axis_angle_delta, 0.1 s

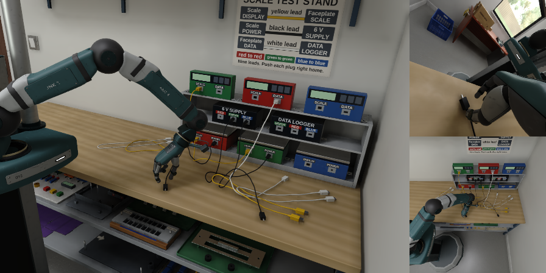R 386 338 41, -12 7 -99, -54 -84 0, 18, tips 15 24 124, 15 70 125, 6 44 74. Base. Camera 898 -455 584, -39 84 -37, 90 44 5

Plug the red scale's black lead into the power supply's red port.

position: 0.3 -0.2 -1.8; rotation: -0.07 -0.04 -1.00 0.3; gripper: 1.9; thumb: 0.0 0.1 0.0; index: 0.0 0.0 0.0; middle: 0.0 0.0 0.0
base: 0.0 0.0 0.0
